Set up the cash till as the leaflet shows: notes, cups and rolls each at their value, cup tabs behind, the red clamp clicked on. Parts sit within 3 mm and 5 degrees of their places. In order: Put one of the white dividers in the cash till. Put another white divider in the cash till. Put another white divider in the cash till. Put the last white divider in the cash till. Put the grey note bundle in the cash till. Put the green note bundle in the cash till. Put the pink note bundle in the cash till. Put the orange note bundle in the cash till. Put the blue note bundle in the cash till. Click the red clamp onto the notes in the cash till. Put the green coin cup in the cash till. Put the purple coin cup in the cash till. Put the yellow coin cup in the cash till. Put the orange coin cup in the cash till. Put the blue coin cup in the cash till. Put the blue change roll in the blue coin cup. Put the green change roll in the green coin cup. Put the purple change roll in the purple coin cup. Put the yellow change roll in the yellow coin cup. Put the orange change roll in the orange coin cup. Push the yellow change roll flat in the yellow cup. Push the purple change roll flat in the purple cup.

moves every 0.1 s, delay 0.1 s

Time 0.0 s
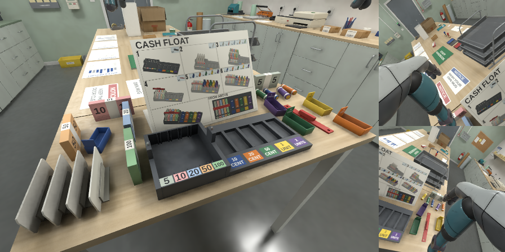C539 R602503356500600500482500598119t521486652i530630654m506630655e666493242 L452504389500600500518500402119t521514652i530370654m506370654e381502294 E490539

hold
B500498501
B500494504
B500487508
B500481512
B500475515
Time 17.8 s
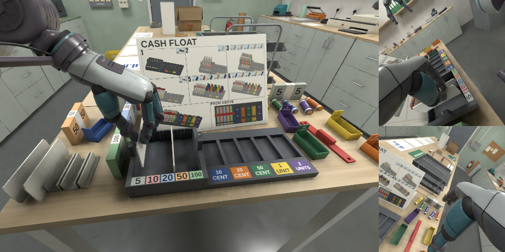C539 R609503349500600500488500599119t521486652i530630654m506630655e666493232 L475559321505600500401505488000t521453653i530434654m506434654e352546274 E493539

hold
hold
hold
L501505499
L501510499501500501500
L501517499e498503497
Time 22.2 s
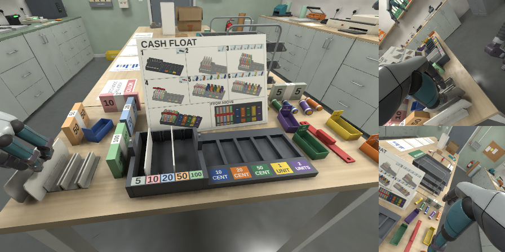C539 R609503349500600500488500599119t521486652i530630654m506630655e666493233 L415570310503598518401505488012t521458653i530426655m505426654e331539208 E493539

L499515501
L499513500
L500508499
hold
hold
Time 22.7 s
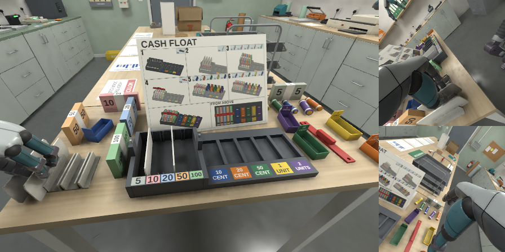C539 R609503349500600500488500599119t521486652i530630654m506630655e666493233 L415576310503598518401505488012t521458653i530426655m505426654e331539207 E493539

hold
Lt500497500i500504500m500504500
Lt500495500i500505500m500505500
Li500506500m500505500
Lt500495500i500506500m500505500
Lt500496500i500506500m500505500
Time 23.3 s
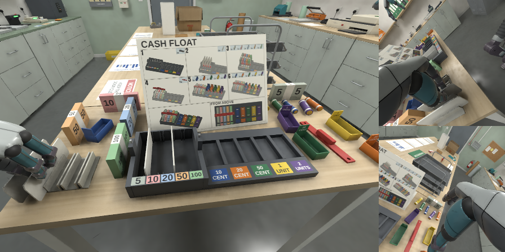C539 R609503349500600500488500599119t521486652i530630654m506630655e666493233 L415576310503598518401505488003t521454653i530431655m505431655e331539207 E493539

Lt500499500i500502500m500501500
Lt501494498i499504498m500501499
Lt502489496i499506497m501502498
Lt502486495i499509496m501504498
hold
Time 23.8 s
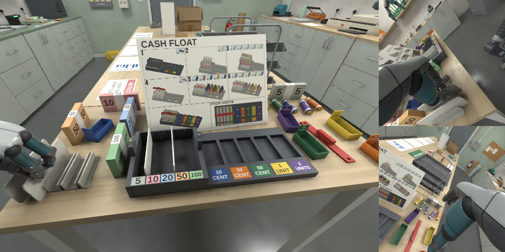C539 R609503349500600500488500599119t521486652i530630654m506630655e666493233 L415576310503598518401505488000t521452653i530433655m506432654e331539207 E493539

L500497500t501487496i500510497m500505498
L500493500
L501485501
L503477501
L511472502
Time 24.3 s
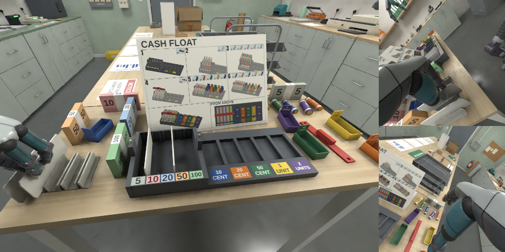C539 R609503349500600500488500599119t521486652i530630654m506630655e666493233 L416571311503598518401505488000t521452653i530434655m506433654e331539208 E493539

L522469504e501502528
L536470506
L549471508
L557473509
L559474510e517501569
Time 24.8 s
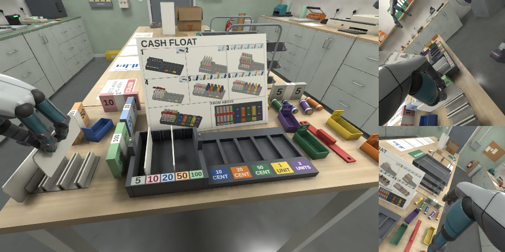C539 R609502349500600500488500599119t521486652i530630654m506630655e666493233 L433555313503598518401505488000t521452653i530434655m506433654e332541226 E493539

L560476510e521495568
L560478509
L558488509
L554504509
L547520508e521505537
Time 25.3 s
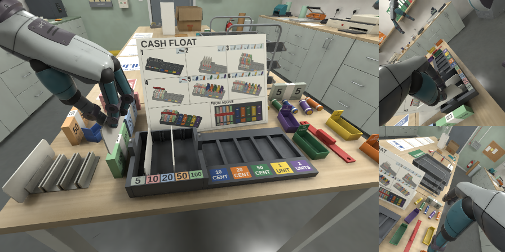C539 R609503349500600500488500599119t521486652i530630654m506630655e666493233 L465545319502598518401504488000t521452653i530434655m506433654e344540262 E493539

L540532506e516511526
L530533504e514514519
L520526502e508513511
L510516502e503508504
L503507501
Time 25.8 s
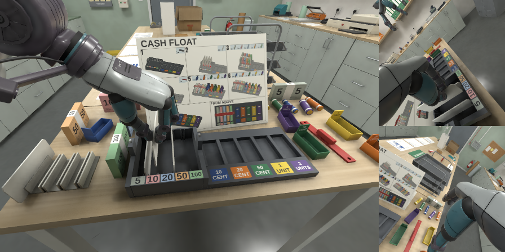C539 R609502349500600500488500599119t521486652i530630654m506630655e666493232 L482559321502598518401505488000t521452653i530434655m506433655e354544278 E493539

L500502500
hold
hold
L500505499500499499500
L501510499500498499500
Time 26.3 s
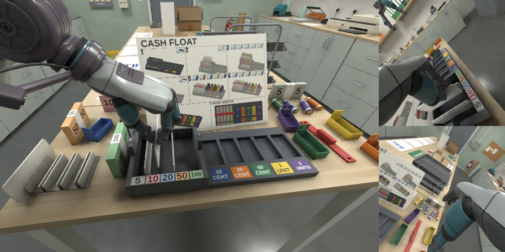C539 R609502349500600500488500599119t521486652i530630654m506630655e666493232 L483560321503598518401505488000t521452653i530434655m506433655e354545278 E493539

L501517499500498499500
L500523499500499499500
L499525500
L500523500
L500517500
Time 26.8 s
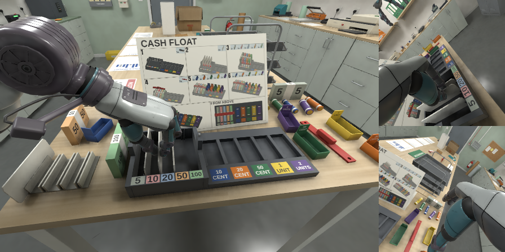C539 R609502349500600500488500599119t521486652i530630654m506630655e666493232 L483570321504598518401507486000t521452653i530434655m506433654e353550275 E493539

L500510500
L500504500
hold
L501502500500500500500
Lt502486495
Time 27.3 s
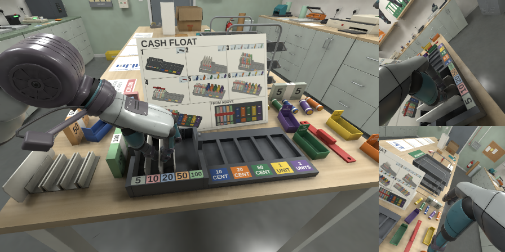C539 R609502349500600500488500599119t521486652i530630654m506630655e666493233 L483574321505598518401507486000t521452653i530434655m506433654e352553274 E493539

Lt502489496i499506497m500503498
Lt500496499i500502499m500501500
L501502501t500500501i500499500m500499500
Lt500501500
L501501500i500499500m500498500
L502501500t500500499i500499500m500497500
L502500500t500502499i500497500m500495500
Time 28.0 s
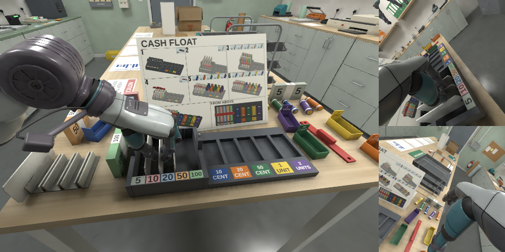C539 R609502349500600500488500599119t521486652i530630654m506630655e666493233 L483574321505598519401508485001t521455654i530433655m506434654e352553274 E493539

L502499500t500505499i500492500m500490501
L501497500t501506500m500488502
L500492500t501503500m500488502e501492502
L496486499t500499500m500492502e500489500
L486478497499500500500t500498500m500497501e493487491
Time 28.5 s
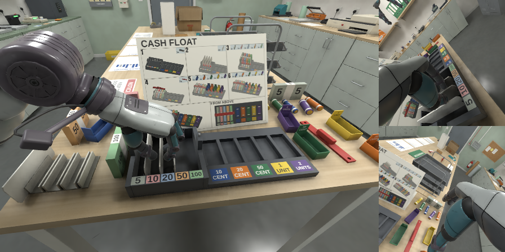C539 R609502349500600500488500599119t521486652i530630654m506630655e666493232 L483572321505598518401507485015t521460653i530426655m506424654e353552274 E493539

L473473495498501500500m500503500e486486481
L457475492497501500500m500505500e479487466
L445481490496501500500e473491452
L437490489495500500500m500502500e472495443
L434498488495500500500e475497439
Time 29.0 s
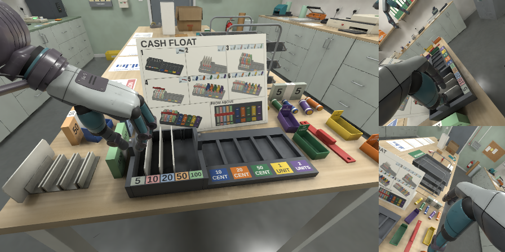C539 R609503349500600500488500599119t521486652i530630654m506630655e666493232 L469561318505599516401507486014t521459653i530425655m506424655e343546260 E493539

L434503488495501500500e479493438
L433505488495501501500
L433506488495501501500
L434508488494501501500
L440512489495501501500
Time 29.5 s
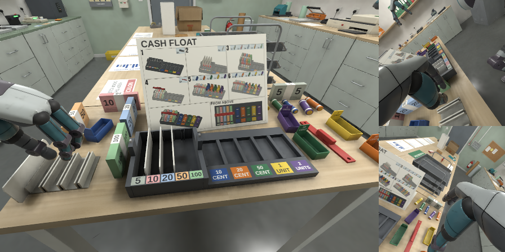C539 R609503349500600500488500599119t521486652i530630654m506630655e666493233 L431561311506600507401507487013t521459653i530425655m506425655e332543226 E493539

L449516491496501501500
L463516493497500501500
L477513496497500501500
L490508498
hold
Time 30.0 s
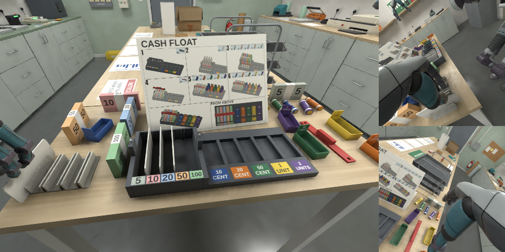C539 R609502349500600500488500599119t521486652i530630654m506630655e666493233 L407568306506600501401506488013t521459653i530425655m506425655e331539208 E493539

hold
L500500500
L500501500
L499506501
L499512501
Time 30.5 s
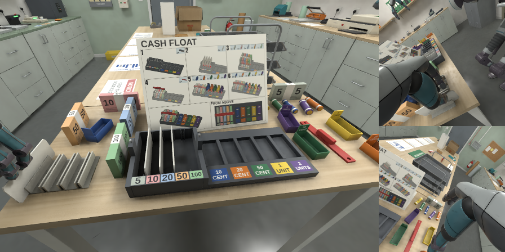C539 R609503349500600500488500599119t521486652i530630654m506630655e666493233 L406569306506600501401506488013t521459653i530425655m506425655e331539208 E493539

L499515500
L500513500
L500507500501500501500
L500503500
hold
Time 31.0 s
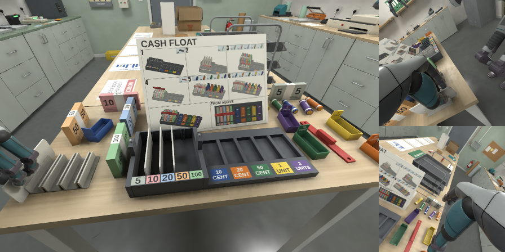C539 R609503349500600500488500599119t521486652i530630654m506630655e666493233 L406575306505600501401505488013t521459653i530425655m506425655e331539207 E493539

hold
Li500502500m500503500
Lt500496501i500506500m500506500
Lt500496501m500506500
Lt500495500i500506500m500506500
